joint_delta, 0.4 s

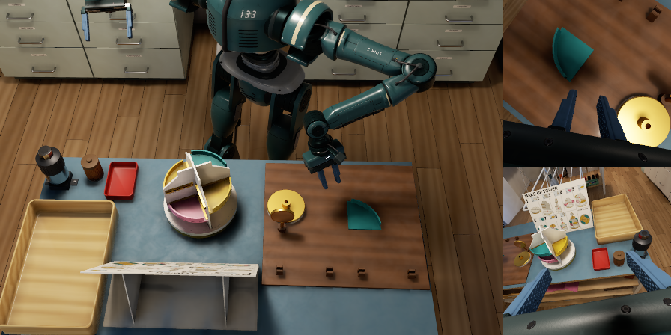R joints 79 106 -51 140 -67 49 3, 358 -260 406, 66 51 -56, 60 -80 -2, 110. L joints 70 98 -95 137 -127 83 102, 270 443 124, 9 38 -92, 83 -54 -15, 30. Torso joints 487. Base. Camera 1139 787 1527, -46 -33 -82, -56 83 -2

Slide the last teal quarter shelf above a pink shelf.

R500500501500500501501500 L508594429449466382574500
